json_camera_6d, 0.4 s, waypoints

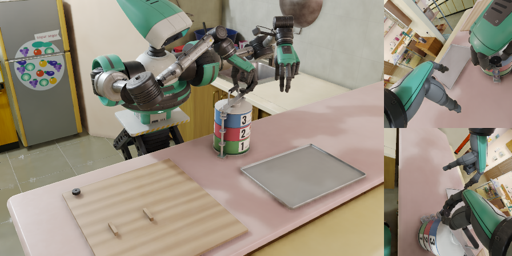R 188 -144 1380, -1 92 39, 99 5 -10, 17, tips 16 30 124, 24 61 125, 6 62 125, -10 43 56, -22 41 51. L 325 -165 1372, 1 89 46, -3 -46 89, 96, tips 15 12 123, 23 -102 125, 6 -106 125, -10 -40 66, -21 -39 59. Base. Camera 701, -1 -89 -45
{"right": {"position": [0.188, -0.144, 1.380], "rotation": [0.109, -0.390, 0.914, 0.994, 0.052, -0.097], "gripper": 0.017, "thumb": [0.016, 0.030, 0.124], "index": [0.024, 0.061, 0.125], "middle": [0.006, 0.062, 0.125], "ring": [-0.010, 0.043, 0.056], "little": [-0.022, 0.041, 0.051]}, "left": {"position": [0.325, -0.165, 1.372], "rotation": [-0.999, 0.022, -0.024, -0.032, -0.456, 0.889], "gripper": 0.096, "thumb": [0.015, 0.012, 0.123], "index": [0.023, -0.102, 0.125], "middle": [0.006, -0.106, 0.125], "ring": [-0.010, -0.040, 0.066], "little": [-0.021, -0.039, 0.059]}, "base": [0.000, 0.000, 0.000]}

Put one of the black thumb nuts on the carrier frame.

{"right": {"position": [0.188, -0.142, 1.380], "rotation": [0.110, -0.390, 0.914, 0.994, 0.056, -0.096], "gripper": 0.002, "thumb": [0.016, 0.044, 0.120], "index": [0.023, 0.056, 0.124], "middle": [0.006, 0.054, 0.122], "ring": [-0.010, 0.043, 0.056], "little": [-0.021, 0.041, 0.051]}, "left": {"position": [0.325, -0.165, 1.372], "rotation": [-0.999, 0.022, -0.024, -0.032, -0.456, 0.889], "gripper": 0.096, "thumb": [0.015, 0.012, 0.123], "index": [0.024, -0.105, 0.124], "middle": [0.006, -0.106, 0.125], "ring": [-0.010, -0.040, 0.066], "little": [-0.021, -0.039, 0.059]}, "base": [0.000, 0.000, 0.000]}
